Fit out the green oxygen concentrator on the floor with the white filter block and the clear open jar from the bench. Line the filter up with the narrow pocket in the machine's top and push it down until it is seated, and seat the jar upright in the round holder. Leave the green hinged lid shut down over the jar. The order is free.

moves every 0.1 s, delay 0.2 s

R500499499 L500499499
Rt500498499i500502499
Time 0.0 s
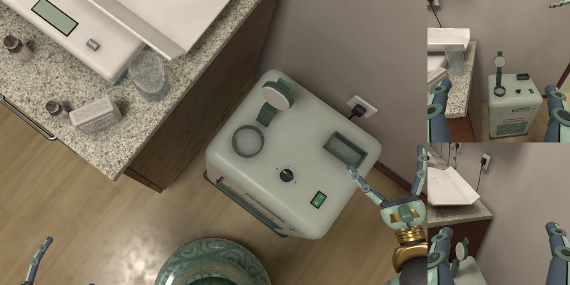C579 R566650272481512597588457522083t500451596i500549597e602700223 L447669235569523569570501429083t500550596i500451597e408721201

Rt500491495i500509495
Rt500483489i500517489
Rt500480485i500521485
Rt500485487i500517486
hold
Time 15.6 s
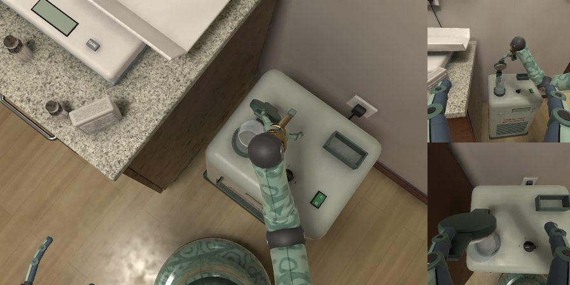C579 R540727303533580550583500445083t500453597i500548597e544736241 L447669235569523569570501429083t500550596i500451597e408721200

R485525478503500498500e477519466
R487527480503500498500e477517464
R489529483503500498500e484514465
R491531487502500498500
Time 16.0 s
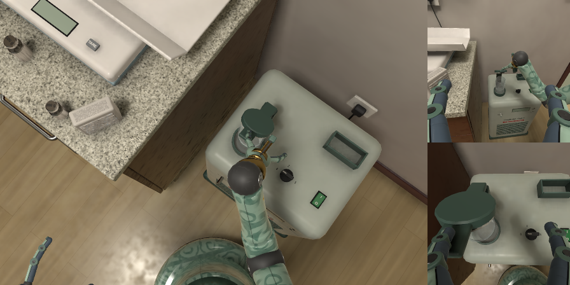C579 R532738292536576554583500445083t500452596i500548597e531747223 L447669235569523569570501429083t500550596i500451597e408721200

R494530490502500499500
R497524494
R499518496501500500500
R500515498501500499500
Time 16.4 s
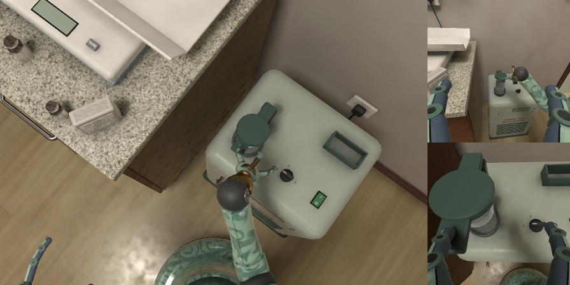C579 R529750288537574556583500445083t500452596i500548597e530751213 L447669235569522569570501429083t500550596i500451597e408721200

R500513498
hold
R500505499
hold
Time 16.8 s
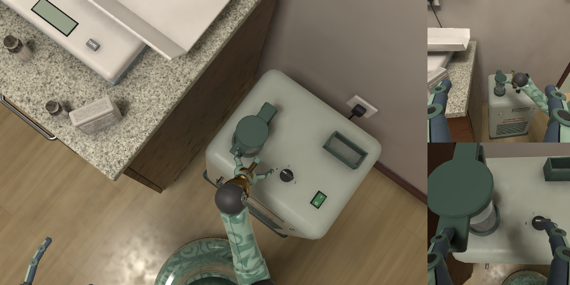C579 R529755288538573558583501444083t500451596i500548597e530752209 L447669234569522569570501429083t500550596i500451597e408721200

hold
R499494501t500488494i500512494
R496483504t500483490i500514492e497496515
R489469508499497499500t500486491e493492524
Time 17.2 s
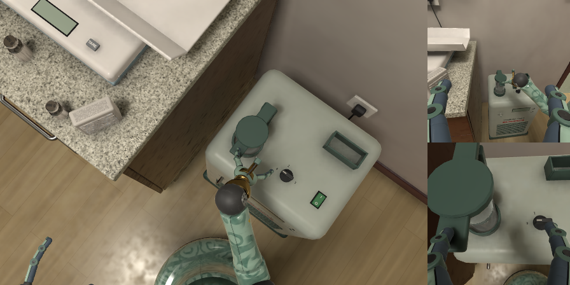C579 R528755288537573557583501444083t500449595i500550596e530752209 L447669235569523569570501429083t500550596i500451597e408721200

R482461511500493500500t500495496
R475459514500490500500
R471460514499487500500t500501501
R468461512499485500500t500501501
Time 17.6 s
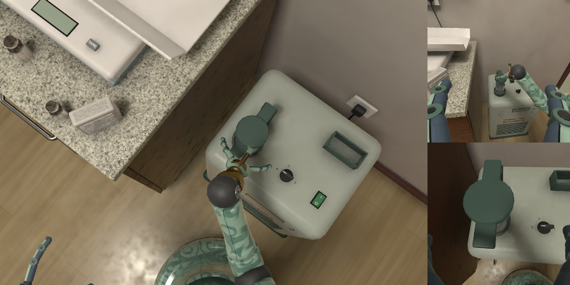C579 R520739293532573560588500452083t500437587i500561589e525747220 L447669235569522569570501429083t500550596i500451597e408721200

R467463509500484500500
R465466506500483500500e485480521
R463468504500483500500e485479519
R462470502499482501500
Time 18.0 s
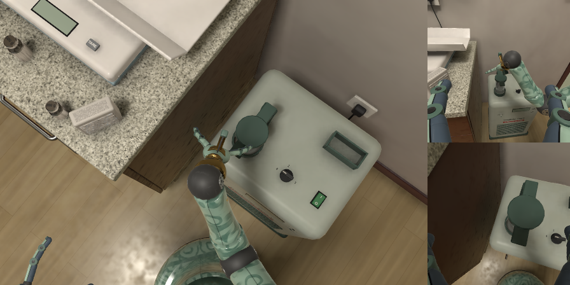C579 R507725297520574565596499472083t500437588i500562589e518741229 L447669235569522569570501429083t500550596i500451597e408721200

R461472501499482501500
R460474500500482501500e486478514
R459476499500482500500e492478516
R457477499500483500500e495476518
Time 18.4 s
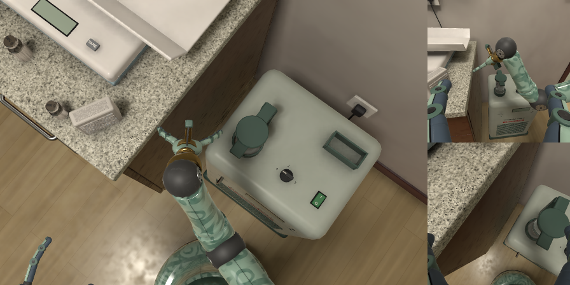C579 R489712298502574567600499498083t500438588i500562589e511731235 L447669235569522569570501429083t500550596i500451597e408721200

R455478498500483501500e496473519
R454480498499484501500e496470518
R454482499499486501500e495466517
R455484500500488501500e493465514
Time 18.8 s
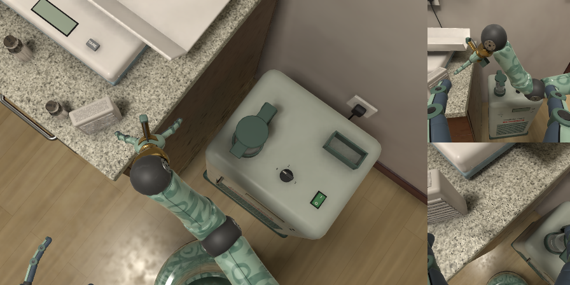C579 R466702298482575564596499527083t500438588i500562589e507717245 L447669235569522569570501429083t500550596i500451597e408721200

R458486500500490500500e491464510
R468489500e492468506
R479493500e492476502
R491496500e496488500
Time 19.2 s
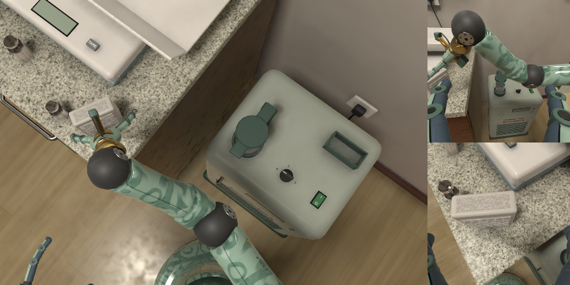C579 R448696298474575561592499540083t500438588i500562589e504702249 L446669235569522569570501429083t500550596i500451597e408721200

hold
hold
R501499499
hold
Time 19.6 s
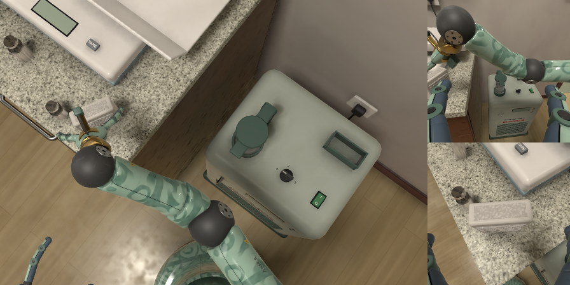C579 R445696298474575561592499540083t500438588i500562589e503700250 L447669235569523569570501429083t500550596i500451597e408721200

hold
hold
hold
R503500499
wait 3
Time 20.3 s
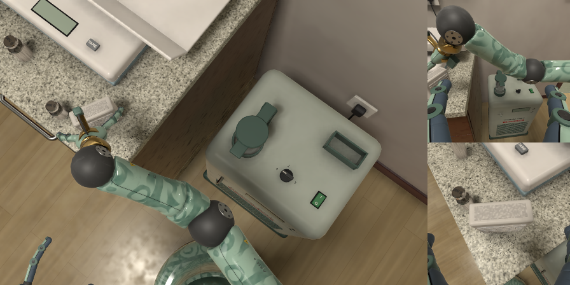C579 R445696298474575561592499540083t500438588i500562589e503700250 L447669235569522569570501429083t500550596i500451597e408721200

R500505503500499501500t500502502i500496503e502499502
R498511509t500508505i500486507e504497503
R497516512500499500500t500504502i500494503e502497502
R496517513t500501500i500501499
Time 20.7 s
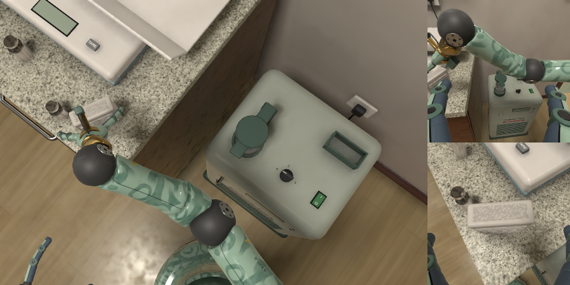C579 R445697300473575560591500541083t500439589i500560590e504700250 L447669235569522569570501429083t500550596i500451597e408721200

R496514511500499500500t500498499
R498509507i500504498
R500504503
hold
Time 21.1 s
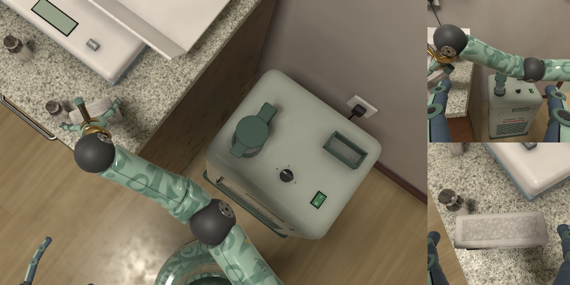C579 R442705306473575560591500542083t500441591i500558591e504699250 L447669235569522569570501429083t500550596i500451597e408721200

R502499499
hold
Rt500507504i500496503
hold
Ri500495503
Rt500504502i500495503
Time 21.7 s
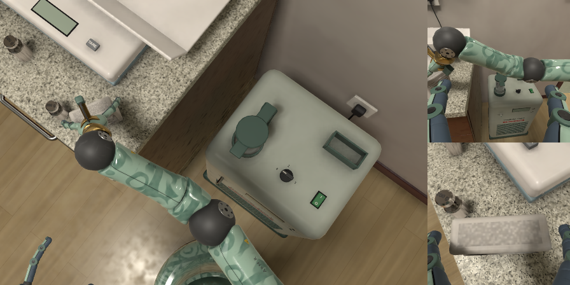C579 R442705306473575560591500542083t500444593i500557592e504699250 L447669235569522569570501429083t500550596i500451597e408721200

Ri500494503
hold
Rt500502501i500495501
Rt500503501i500496501
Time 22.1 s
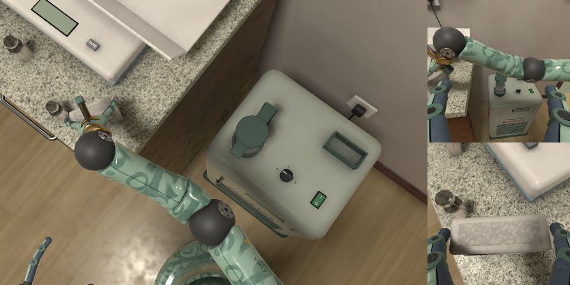C579 R442705306473575560591500542083t500449595i500551596e504699250 L447669235569522569570501429083t500550596i500451597e408721200

Rt500502501i500498501
Rt500511504i500480505
Rt500523504i500459502
Rt500534503i500446495
R502498499
R502489499t500535502i500448492
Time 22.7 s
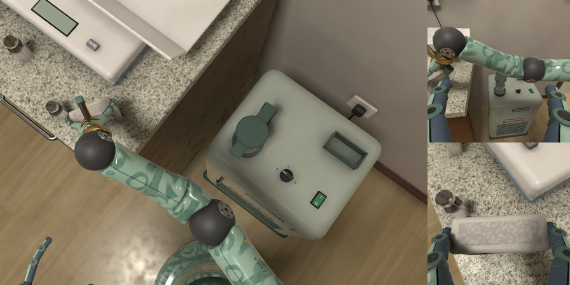C579 R442705306473575560591500542083t500452597i500546597e504699250 L447669235569522569570501429083t500550596i500451597e408721200

R503478499
R505475498
R507478498
R507486499
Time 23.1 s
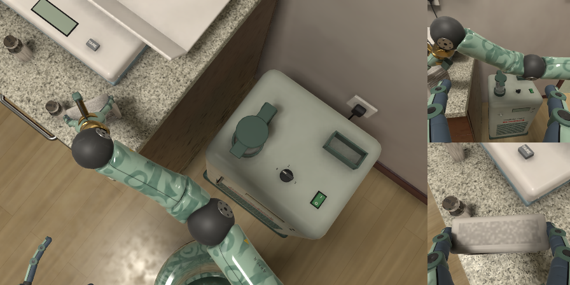C579 R443699306473575560591500542082t500452597i500546597e503696250 L447669235569522569570501429083t500550596i500451597e408721200

hold
hold
R501499498
hold
hold
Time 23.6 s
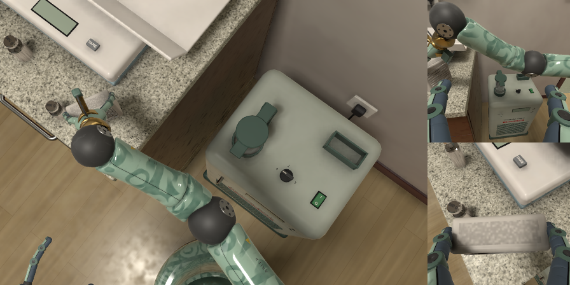C579 R444694306473575560591500542083t500452597i500546597e503693251 L447669235569522569570501429083t500550596i500451597e408721200

R511494498500501500500
R523489497500503500500
R536489496500506500500
R546491496500508500500
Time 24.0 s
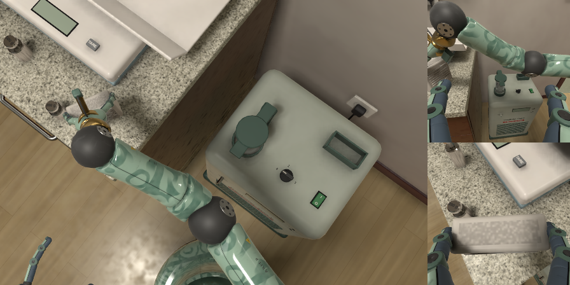C579 R446694306473575560591500541083t500452597i500546597e504693251 L446669235569522569570501429083t500550596i500451597e408721200

R552495496500509500500e531516512
R554500496500510500500
R554505496500511500500
R553507496500512500500
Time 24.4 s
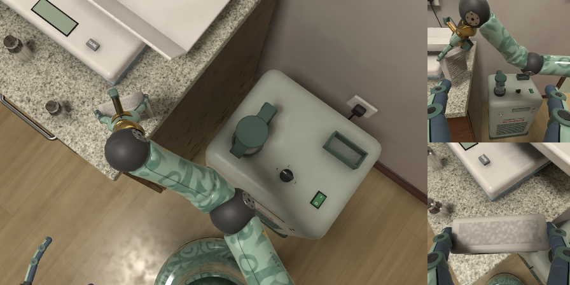C579 R464690304480575563595500531083t500452597i500546597e515700256 L447669235569522569570501429083t500550596i500451597e408721200

R553509496500512500500e543511506
R552512496500512500500e557500508
R552515496500512500500e559496504
R551515496500513500500e553500497
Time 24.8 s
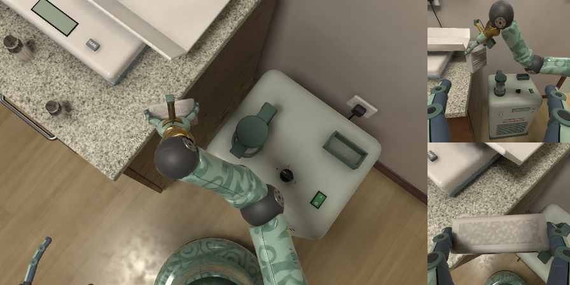C579 R487693303491575565599500514083t500452597i500546597e531708259 L446669235569522569570501429083t500550596i500451597e408721200

R550517495500514500500e546504492
R550518495500514500500e542507488
R549519495500513500500e538510485
R548520495500513500500e535511482
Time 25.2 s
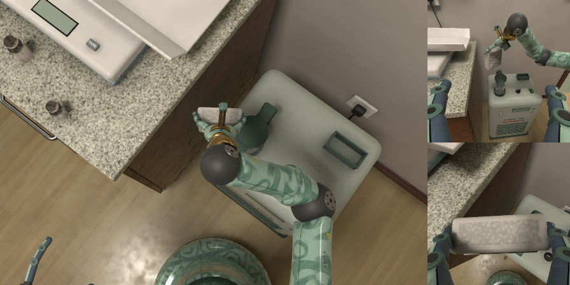C579 R510701302504575566600500494083t500452597i500546597e555708258 L447669235569523569570501429083t500550596i500451597e408721200

R548522495500513500500e534511479
R548523494500513500500e534509476
R547524493500513500500e533506475
R546525492500513499500e531503473
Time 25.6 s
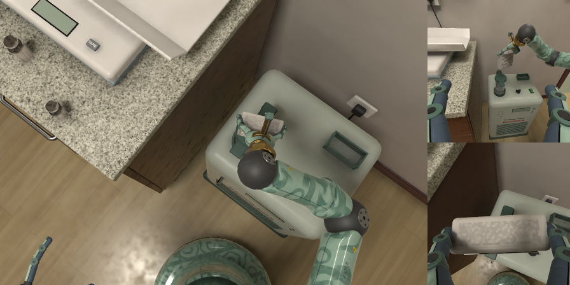C579 R531710300517575564597500474083t500452597i500546597e572712250 L447669235569523569570501429083t500550596i500451597e408721200

R544527492500512499500e530501472
R543528491500511500500
R543529490500511500500
R542530489500510500500
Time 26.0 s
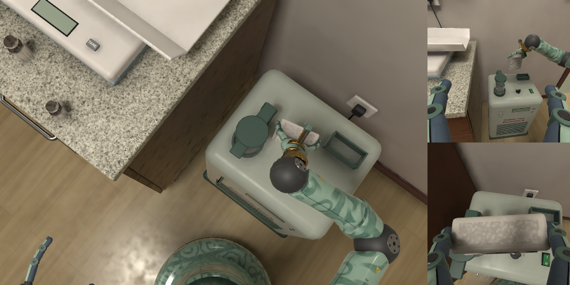C579 R554724297531575559589499454083t500452597i500546597e590714234 L447669235569523569570501429083t500550596i500451597e408721200

R539532488500509500500e516502470
R537534487500508500500e509514469
R534535485500505500500e505519468
R530534484500503500500e501522467
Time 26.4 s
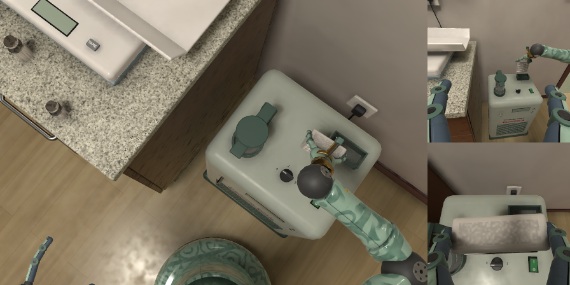C579 R572737292538575554581500442083t500452597i500546597e598714220 L447669235569523569570501429083t500550596i500451597e408721200

R522527486e496521473
R514519489e494517481
R506510493500500499500e496510490
Re498504498
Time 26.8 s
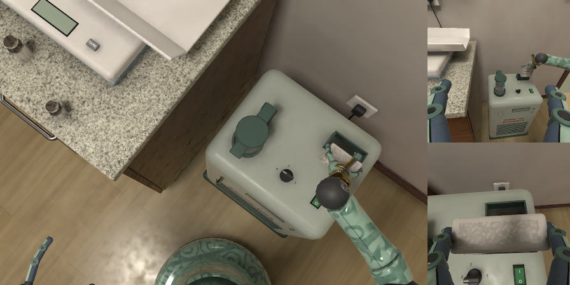C579 R583750287540575552579500439082t500452597i500546597e598721210 L447669235569523569570501429083t500550596i500451597e408721200

R500499499
hold
hold
hold
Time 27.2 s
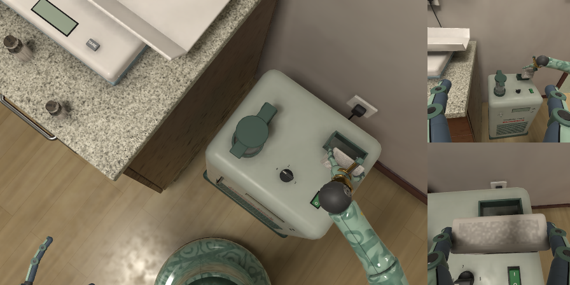C579 R584752286541575552579500439082t500452597i500546597e597723207 L447669235569523569570501429083t500550596i500451597e408721200

R499499499
R498499499
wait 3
R506501506e496506503
R512503513e491511506
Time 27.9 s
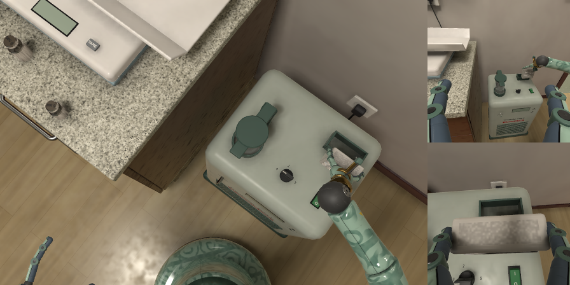C579 R584752286541575552579500439082t500452597i500546597e597723208 L447669235569523569570501429083t500550596i500451597e408721200

R516505518e486515508
R519507521500499500500e487511512
R519510521
R516512519
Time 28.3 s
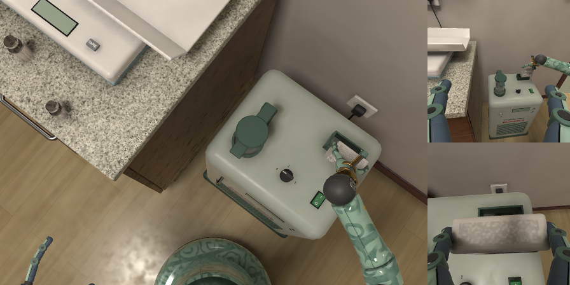C579 R588754291541575552579500439082t500452597i500546597e593727209 L447669235569523569570501429083t500550596i500451597e408721200

R510513511
R504514504
R501513500t500534502i500447491
R500513499
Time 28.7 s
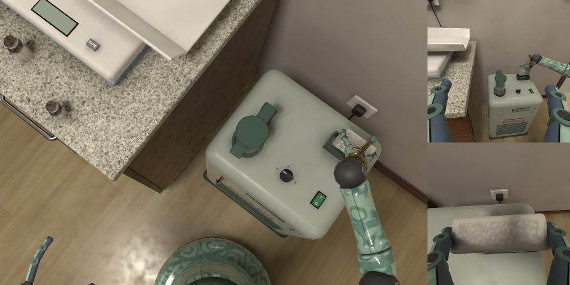C579 R595759299540575552580499439082t500452597i500546597e590729214 L447669235569523569570501429083t500550596i500451597e408721200

R500514498
R499513499
R500513499
R500513499
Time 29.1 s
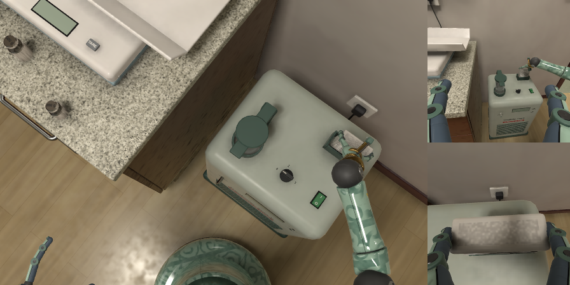C579 R595766299540575552580500439082t500452597i500546597e588732214 L447669235569523569570501429083t500550596i500451597e408721200

R500512498
R500512498
R500509499
hold
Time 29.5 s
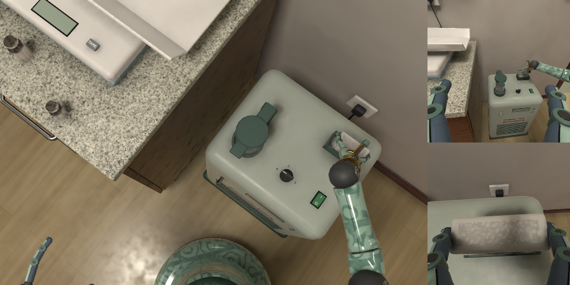C579 R595771299540575553580500439083t500452597i500546597e586734214 L447669235569523569570501429083t500550596i500451597e408721200

hold
R500503498t500524504i500457499e502498502
R500500498t500508502i500485503
R500500498t500499500i500501500
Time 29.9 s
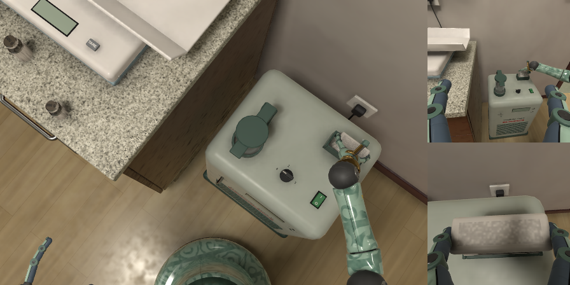C579 R595772300540574553580500439082t500454597i500547596e586733214 L447669235569522569570501429083t500550596i500451597e408721200

R500498498t500497499i500503500
R499489497t500496499i500504499
R497478497t500489493i500510494
R492466497t500490494i500509495
